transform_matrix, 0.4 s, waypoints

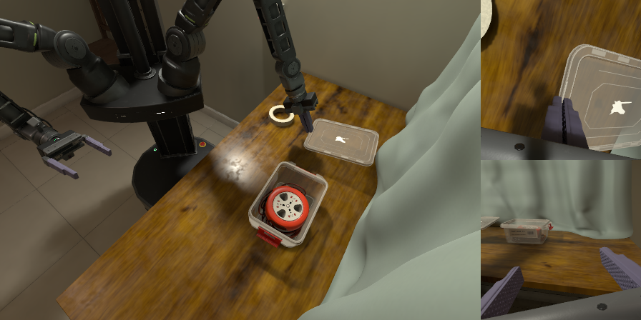R 410 -127 158, 57 81 -12, 81 -54 23, 110. L 300 628 82, 29 40 -87, 51 70 49, 2. Camera 895 267 742, -59 9 -80, 15 99 0
right matrix: -0.125 0.812 0.571 0.410 0.229 -0.536 0.813 -0.127 0.965 0.232 -0.119 0.158; gripper: 0.110
left matrix: -0.810 0.510 0.289 0.300 0.586 0.704 0.400 0.628 0.000 0.494 -0.870 0.082; gripper: 0.002

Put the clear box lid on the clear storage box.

right matrix: -0.125 0.812 0.571 0.410 0.230 -0.536 0.812 -0.127 0.965 0.233 -0.120 0.158
left matrix: -0.657 0.666 0.354 0.297 0.754 0.578 0.312 0.605 0.003 0.472 -0.882 0.142; gripper: 0.000
